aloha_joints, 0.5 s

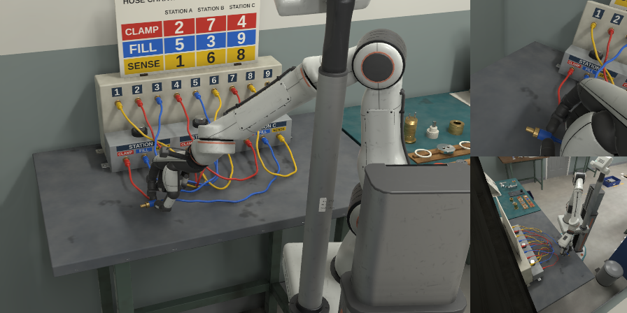R joints -71 0 130 -60 20 97, 256 513 41, -15 32 -94, 91 41 0, 0, tips 24 51 154, 26 82 156, 9 65 88, -14 61 79, -32 60 72. Torso joints 451. Base. Camera -1064 387 926, 87 -5 -49, -5 -100 2
[-1.244, -0.004, 2.277, -1.044, 0.352, 1.696, 0.00, 0.024, 0.051, 0.154, 0.026, 0.082, 0.156, 0.009, 0.065, 0.088, -0.014, 0.061, 0.079, -0.032, 0.060, 0.072, 0.451, 0.000, 0.000, 0.000]

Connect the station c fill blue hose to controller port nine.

[-1.203, -0.246, 2.239, -0.708, 0.772, 1.304, 0.00, 0.027, 0.067, 0.146, 0.029, 0.067, 0.148, 0.009, 0.064, 0.088, -0.015, 0.062, 0.078, -0.031, 0.060, 0.072, 0.451, 0.000, 0.000, 0.000]
